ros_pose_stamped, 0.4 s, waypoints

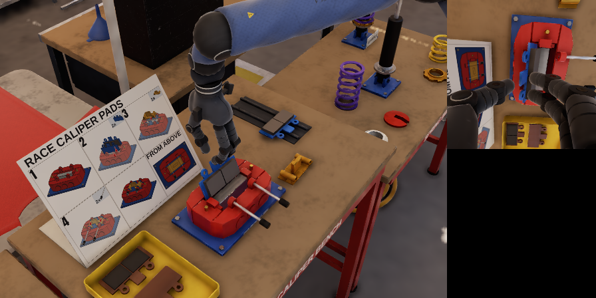R 869 77 175, -1 0 -100, -100 -8 1, 21, tips 0 -22 176, 15 21 177, -15 21 177. Base. Camera 220 689 1000, 52 -52 -68, -72 -69 -2
pose: {position: {x: 0.8691, y: 0.0770, z: 0.1750}, orientation: {x: 0.736, y: -0.677, z: -0.005, w: 0.002}}
gripper: {position: 0.0211}
thumb: {thumb_x: 0.0000, thumb_y: -0.0225, thumb_z: 0.1759}
index: {index_x: 0.0152, index_y: 0.0212, index_z: 0.1772}
middle: {middle_x: -0.0152, middle_y: 0.0211, middle_z: 0.1774}
base: {forward: 0.0000, left: 0.0000, turn_left: 0.000}

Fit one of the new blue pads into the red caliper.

pose: {position: {x: 0.8681, y: 0.0769, z: 0.1642}, orientation: {x: 0.733, y: -0.680, z: -0.004, w: 0.002}}
gripper: {position: 0.0242}
thumb: {thumb_x: 0.0000, thumb_y: -0.0238, thumb_z: 0.1762}
index: {index_x: 0.0152, index_y: 0.0228, index_z: 0.1775}
middle: {middle_x: -0.0152, middle_y: 0.0228, middle_z: 0.1778}
